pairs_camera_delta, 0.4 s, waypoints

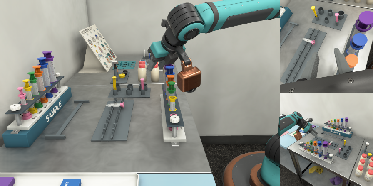R 57 -96 873, -32 47 82, 86 -21 46, 35. Camera 430, -4 -93 -36

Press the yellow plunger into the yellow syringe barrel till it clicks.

position x=-86 y=-21 z=+118 rotation rx=-17.6 ry=+23.3 rz=+2.2
